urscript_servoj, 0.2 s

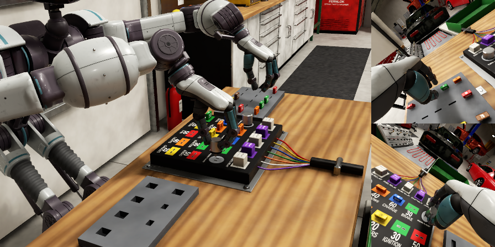R joints 130 43 -83 102 -117 76 -125, 844 -120 93, 2 0 -100, 99 11 2, 21, tips 21 37 153, 34 78 155, 9 78 154. L joints 134 67 -88 114 64 -74 57, 767 332 90, 4 1 -100, -99 -11 -5, 15, tips 21 -40 153, 34 -76 154, 9 -76 154. Torso joints 271. Base. Camera 1290 -915 525, -51 76 -39, 84 54 -4
servoj([2.2649, 0.7498, -1.4446, 1.7837, -2.0398, 1.3257, -2.1794]) # right
rq_move(211) # right
set_thumb([0.021, 0.037, 0.153]) # right
set_index([0.034, 0.078, 0.155]) # right
set_middle([0.009, 0.078, 0.154]) # right
servoj([2.3409, 1.1712, -1.5306, 1.9949, 1.1160, -1.2946, 0.9871]) # left
rq_move(223) # left
set_thumb([0.021, -0.040, 0.153]) # left
set_index([0.034, -0.076, 0.154]) # left
set_middle([0.009, -0.076, 0.154]) # left
set_torso([0.271])
set_base([0.000, 0.000, 0.0000])

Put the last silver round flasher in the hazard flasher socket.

servoj([2.2643, 0.7493, -1.4446, 1.7821, -2.0392, 1.3243, -2.1803]) # right
rq_move(243) # right
set_thumb([0.023, 0.052, 0.148]) # right
set_index([0.033, 0.070, 0.152]) # right
set_middle([0.009, 0.070, 0.151]) # right
servoj([2.3343, 1.2533, -1.5234, 1.9471, 1.1578, -1.2369, 0.8566]) # left
